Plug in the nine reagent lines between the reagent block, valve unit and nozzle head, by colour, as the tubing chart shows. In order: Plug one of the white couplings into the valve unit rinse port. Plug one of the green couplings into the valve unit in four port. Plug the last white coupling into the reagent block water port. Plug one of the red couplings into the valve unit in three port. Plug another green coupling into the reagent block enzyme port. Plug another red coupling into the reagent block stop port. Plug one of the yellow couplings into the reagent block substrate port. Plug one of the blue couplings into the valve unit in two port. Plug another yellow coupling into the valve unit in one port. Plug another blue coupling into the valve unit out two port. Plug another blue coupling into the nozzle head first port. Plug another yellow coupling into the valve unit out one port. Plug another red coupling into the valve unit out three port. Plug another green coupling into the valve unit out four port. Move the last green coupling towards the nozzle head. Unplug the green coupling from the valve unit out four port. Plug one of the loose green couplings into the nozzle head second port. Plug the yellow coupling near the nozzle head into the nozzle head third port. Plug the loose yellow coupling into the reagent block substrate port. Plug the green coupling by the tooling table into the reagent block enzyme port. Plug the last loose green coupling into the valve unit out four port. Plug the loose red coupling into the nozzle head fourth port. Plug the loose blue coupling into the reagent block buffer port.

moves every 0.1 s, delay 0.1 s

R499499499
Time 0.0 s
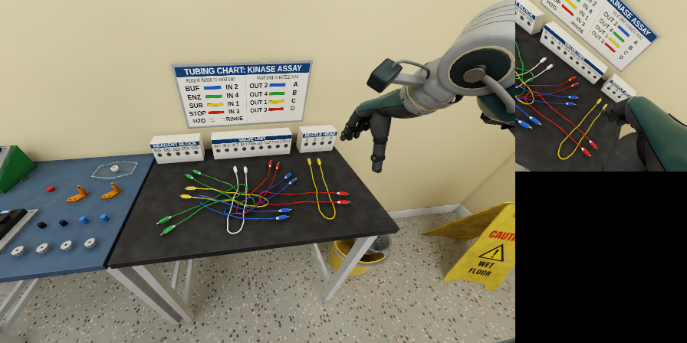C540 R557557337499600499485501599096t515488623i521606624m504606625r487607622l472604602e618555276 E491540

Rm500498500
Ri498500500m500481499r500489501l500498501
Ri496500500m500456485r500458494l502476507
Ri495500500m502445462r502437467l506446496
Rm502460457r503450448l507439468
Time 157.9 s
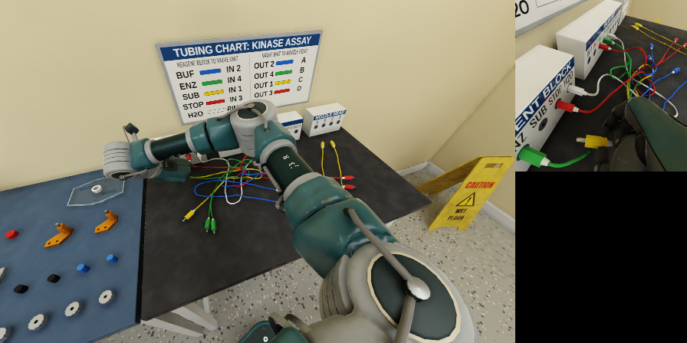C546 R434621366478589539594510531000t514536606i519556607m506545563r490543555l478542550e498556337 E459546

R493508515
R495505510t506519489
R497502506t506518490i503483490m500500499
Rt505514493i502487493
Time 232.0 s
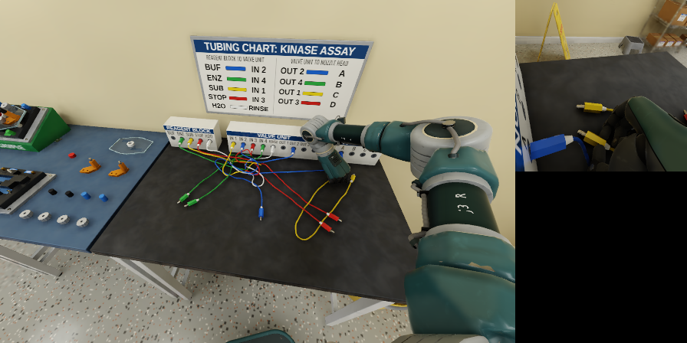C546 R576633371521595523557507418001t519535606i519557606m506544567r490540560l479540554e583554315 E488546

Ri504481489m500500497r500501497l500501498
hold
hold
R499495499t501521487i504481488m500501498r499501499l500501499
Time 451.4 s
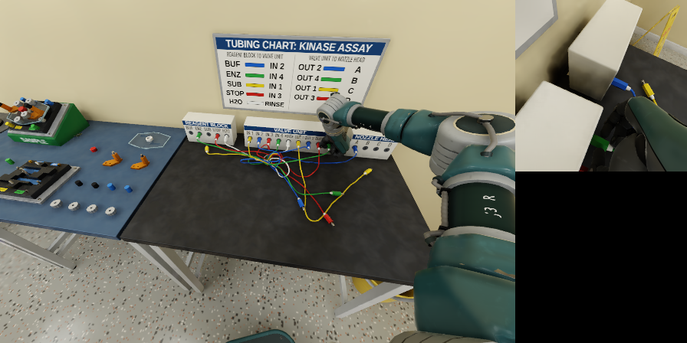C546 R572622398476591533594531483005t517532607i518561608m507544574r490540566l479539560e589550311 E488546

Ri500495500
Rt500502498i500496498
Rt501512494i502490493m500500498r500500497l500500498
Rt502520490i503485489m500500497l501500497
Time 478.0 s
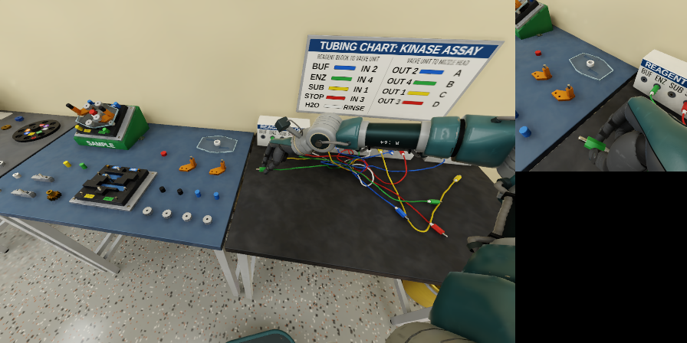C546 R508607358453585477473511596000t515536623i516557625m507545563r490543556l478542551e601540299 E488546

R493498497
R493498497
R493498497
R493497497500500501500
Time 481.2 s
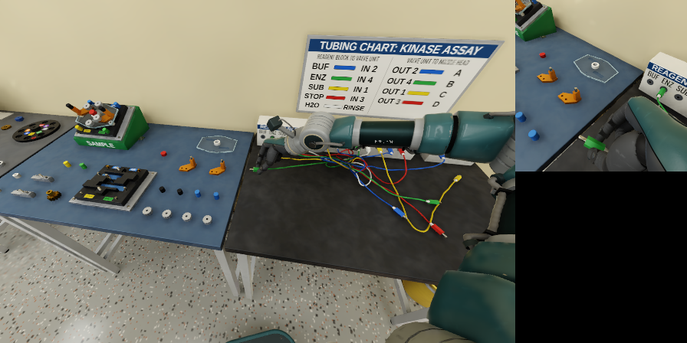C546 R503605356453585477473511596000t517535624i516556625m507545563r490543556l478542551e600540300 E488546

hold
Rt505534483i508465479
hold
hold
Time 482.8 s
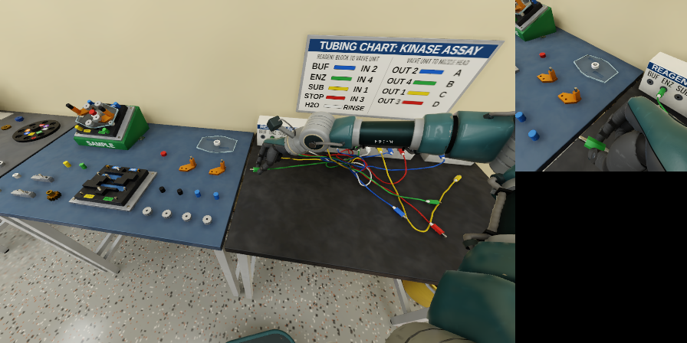C546 R503605356453585477473511596000t516535624i516556625m507545563r490543556l478542551e600540300 E488546

hold
hold
hold
R496499498500500501500
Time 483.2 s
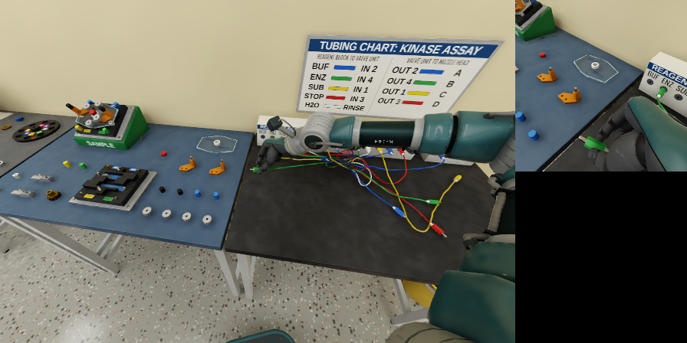C546 R503605356453585477473511596000t516535624i516556625m507545563r490543556l478542551e600540300 E488546

R494498497
R493498497
R492498497
R492498496
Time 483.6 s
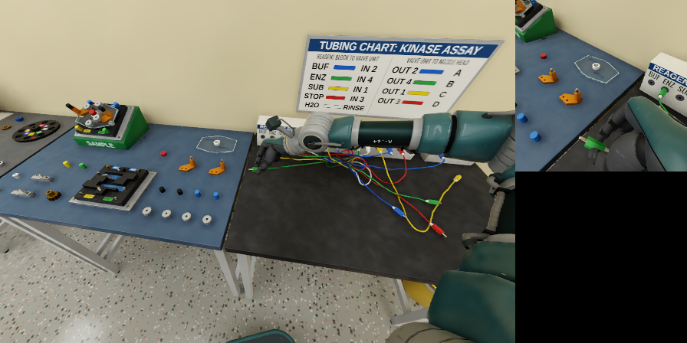C546 R502605356452585477473511596000t516535624i516557625m507545563r490543556l478542551e599539301 E488546

R492497496
R492497496
R492498496
R492498496
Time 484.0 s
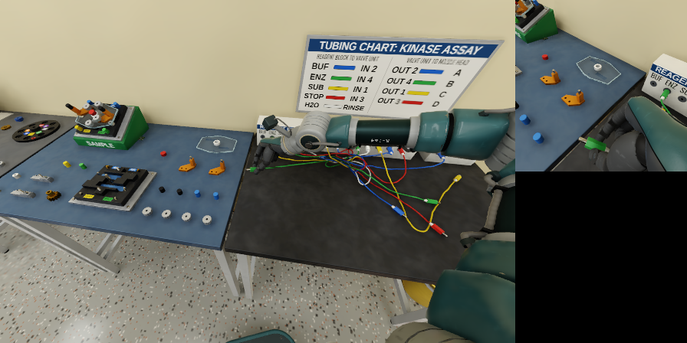C546 R500605355452585477473511596000t515535623i516557625m507545563r490543556l478542551e598539302 E488546

R491498496
R491497496
R499500498500500500500
hold
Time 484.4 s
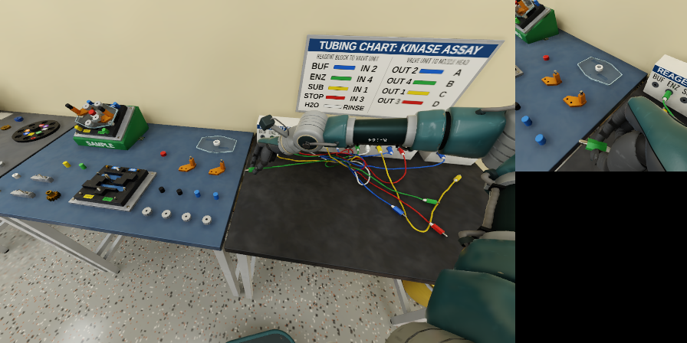C546 R500604355453585477474511596000t513536623i516557625m507545563r490543556l478542551e597539302 E488546

hold
hold
hold
hold
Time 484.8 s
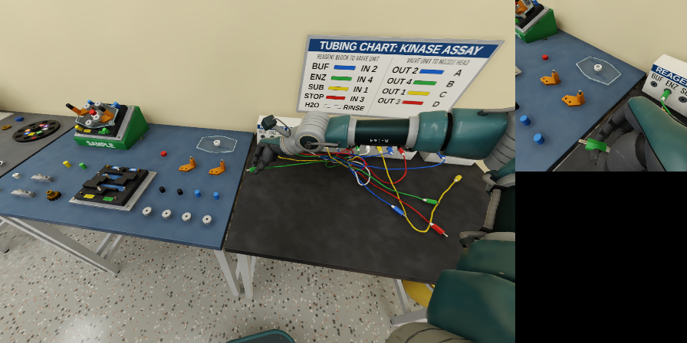C546 R500604356453585477474511596000t513536623i516557625m507545563r490543556l478542551e598539302 E488546

hold
hold
hold
Rt510533483
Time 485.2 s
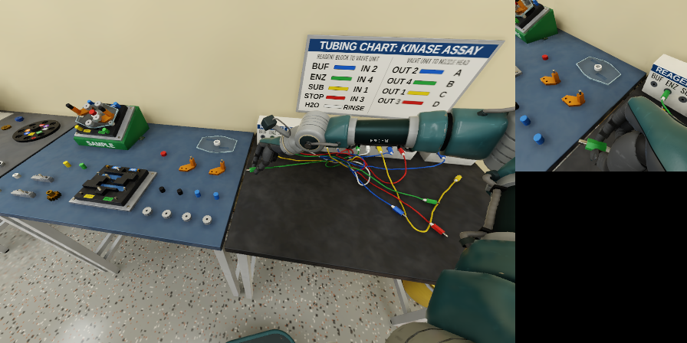C546 R500604356453585477474511596000t513536623i516557625m507545563r490543556l478542551e598539302 E488546

hold
hold
hold
hold
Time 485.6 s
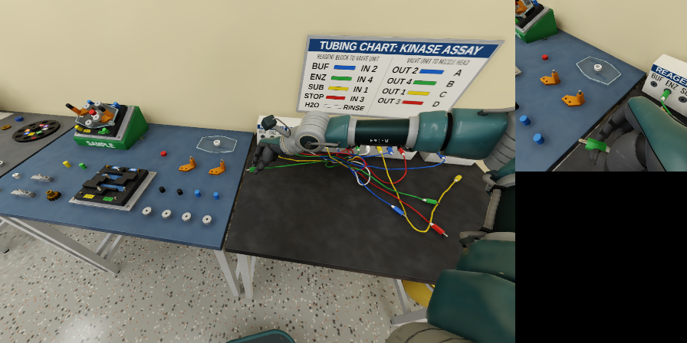C546 R500604356452585477474511596000t514536623i516557625m507545563r490543556l478542551e598539302 E488546

hold
hold
hold
hold
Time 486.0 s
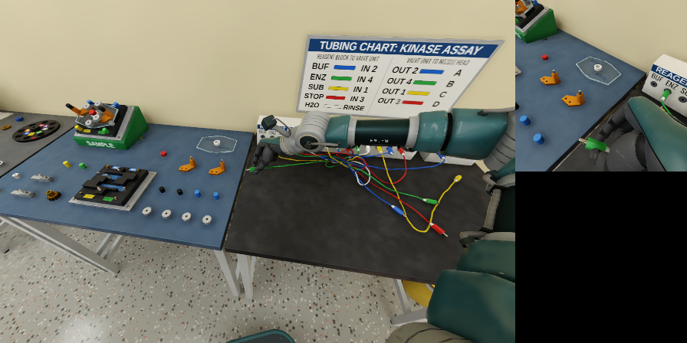C546 R500604356453585477474511596000t515536623i516557625m507545563r490543556l478542551e598539302 E488546

hold
hold
hold
hold
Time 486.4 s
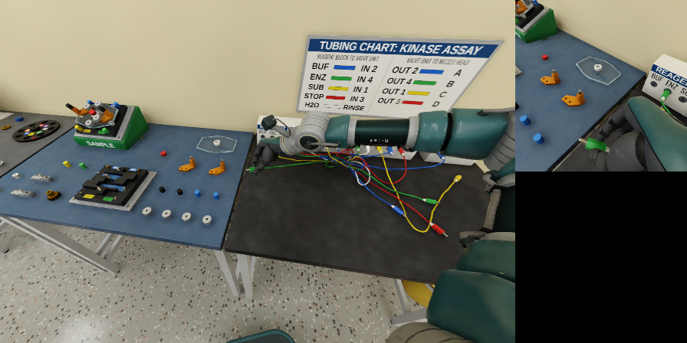C546 R500604356453585477474511596000t515536623i516557625m507545563r490543556l478542551e598539302 E488546

hold
hold
Rt510533483
hold
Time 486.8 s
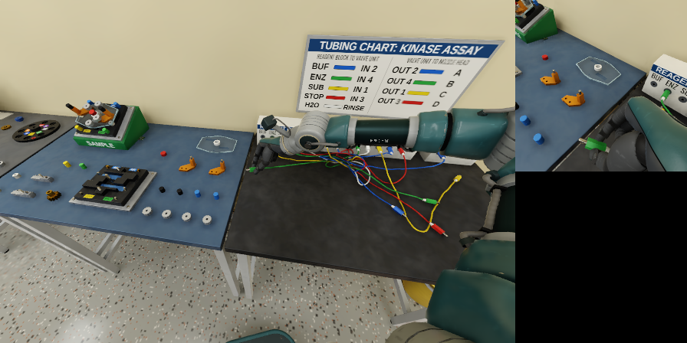C546 R500604356453585477474511596000t515536623i516557625m507545563r490543556l478542551e598539302 E488546

hold
hold
hold
hold
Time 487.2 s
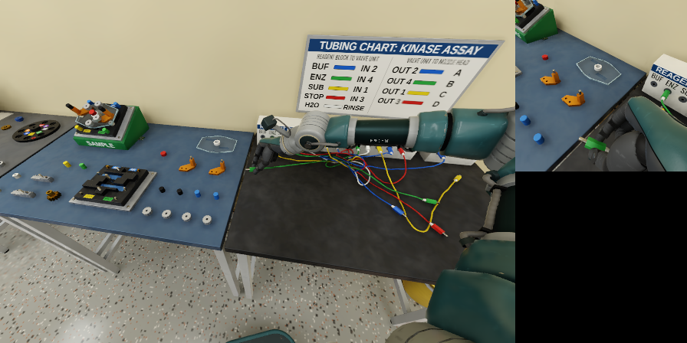C546 R500604356453585477474511596000t516535623i516557625m507545563r490543556l478542551e598539302 E488546

R496499497500499501500
R495499496
R493498496
R492498496
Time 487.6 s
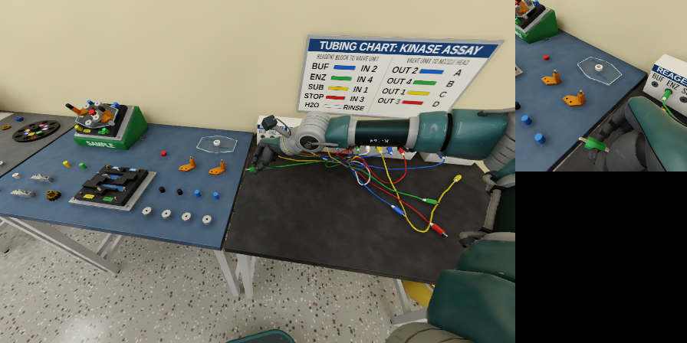C546 R500604355452585477473511596000t516535623i516557625m507545563r490543556l478542551e598539302 E488546

R491497496
R491497495
R490497495
R499500499500500500500
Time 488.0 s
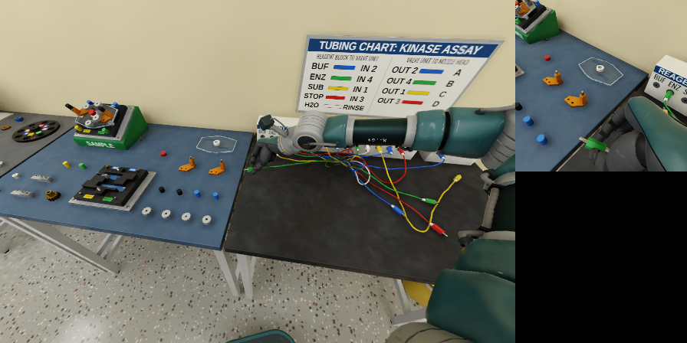C546 R498604355452585477473511596000t516536623i516557625m507545563r490543556l478542551e596538302 E488546

R500500499
hold
hold
hold
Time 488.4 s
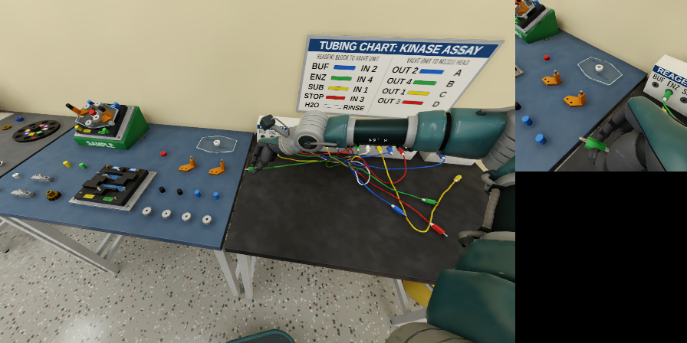C546 R499604355452585477473511596000t516535623i516557625m507545563r490543556l478542551e597539302 E488546

hold
hold
R505503499501499498500
R515506501502499495500
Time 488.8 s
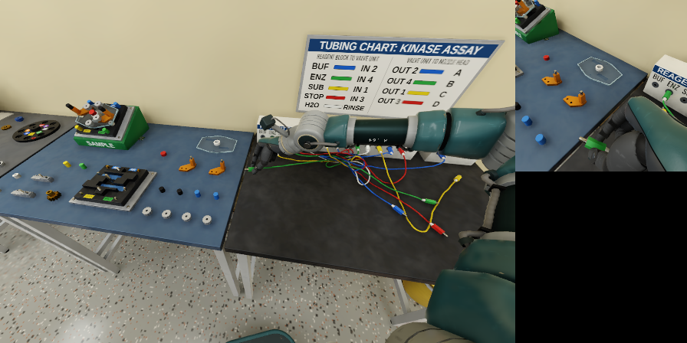C546 R500605356454586477473511596000t517535623i516557625m507545563r490543556l478542551e598539302 E488546

R521508502503499493500
R522510503503499492500t504533483
R521514504502500492500
R519516503502500493500
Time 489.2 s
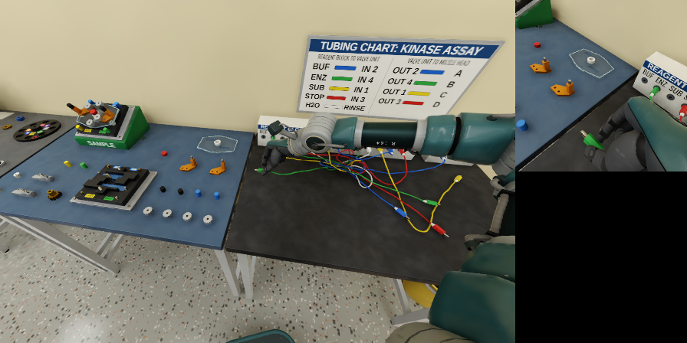C546 R510609358463591480473510596000t522536623i516556625m507545563r490543556l478542551e601540299 E488546

R514519501502501494500t499532484i508465478e503511499
R509521500503502495500e503513500
R506522500503502496500
R505521500502502496500t498533484
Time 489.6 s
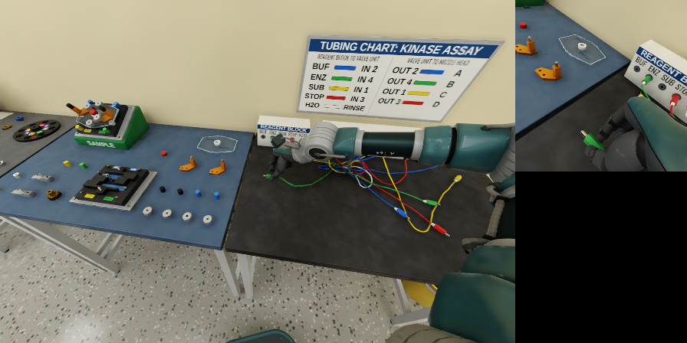C546 R515618359470594484476509597000t522536623i516556625m507545563r490543556l478542551e602545299 E488546

R504519499502501496500
R502516499502501497500
R500513499502501497500t497533484i508464478
R499510498502500498500
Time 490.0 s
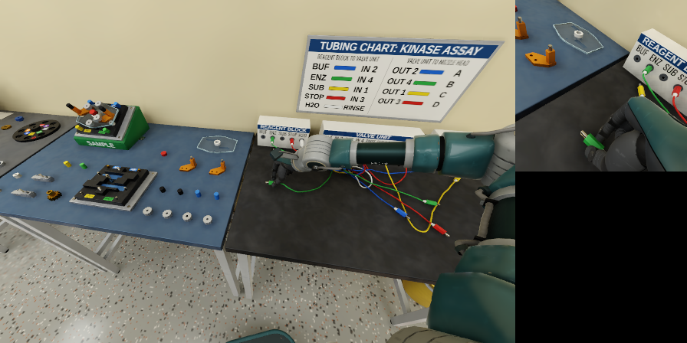C546 R517626359474596487478508597000t522535624i516556625m507545563r490543556l478542551e601547301 E488546

R499505498
hold
hold
R499499499500500499500
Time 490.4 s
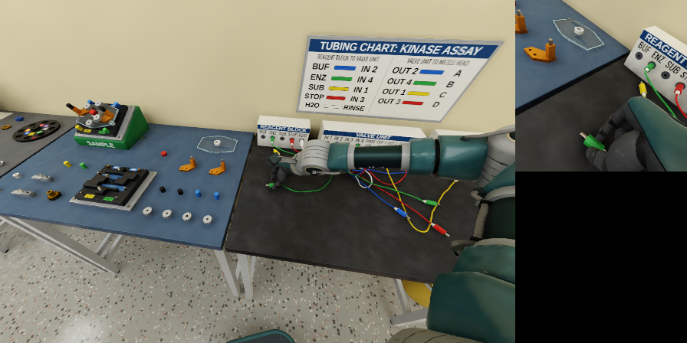C546 R517627359475596488477507597000t519535624i516556625m507545563r490543556l478542551e601548301 E488546

hold
Rt499533483
Rt499529487i507468482
Rt499513496i502486495
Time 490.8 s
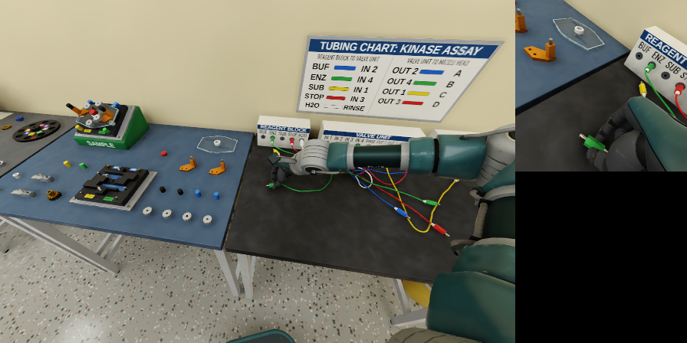C546 R517627359476596487477507597001t518535624i516556625m507545563r490543556l478542551e601548301 E488546

Rt501500500i500501500
R499500499t502499500
Rt502499500i500501500
Rt501498499i500501499
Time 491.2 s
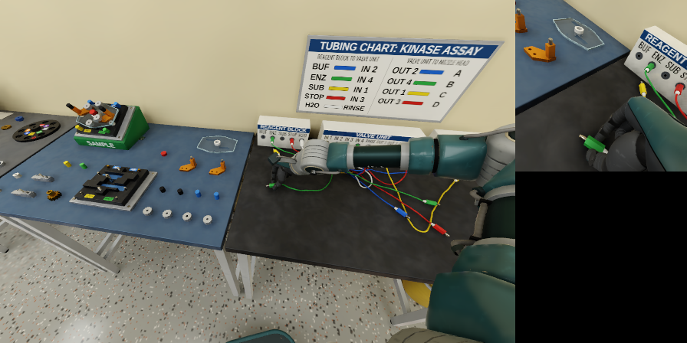C546 R517627359476596487477507597004t519532624i516558626m507545563r490543556l478542551e601548301 E488546

Rt500496499i500504499m500500501
Rt497491500i499511500m500501503r500500503l500500503
Rm500499507r500498506l501498505
Rt497496501m500499504r500499504l501498506
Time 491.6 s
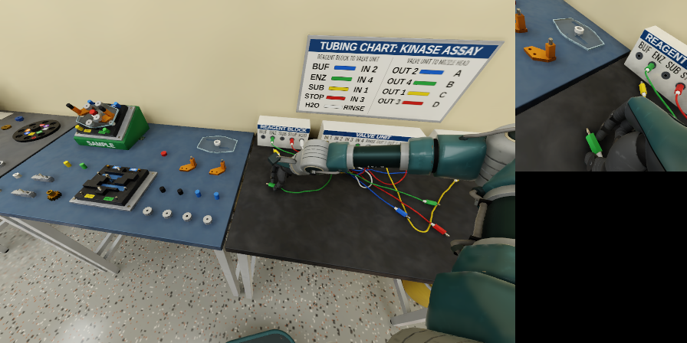C546 R517627359476596487477507597016t517525624i515568625m507545566r490542559l478541554e601548301 E488546

Rm500499506r500498505
Rm500499504
Rr500498503l500500502
R499495499m499500502r500500502
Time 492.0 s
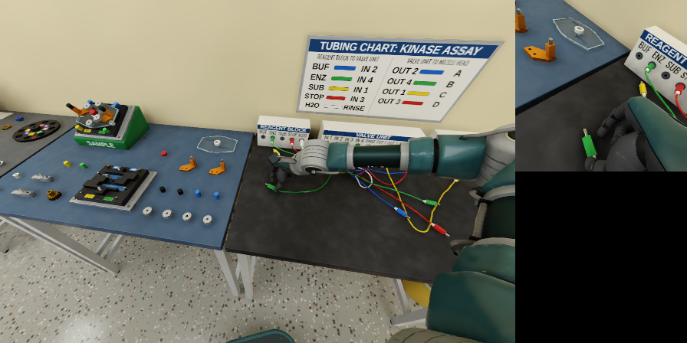C546 R517627359476596487477507597018t516524625i515570625m507543572r490540564l478540558e601548301 E488546

R500489499m499500502r500500502
R500479499t499500500l501499501
R499471498i500499500e505487493
R499466498e504485493
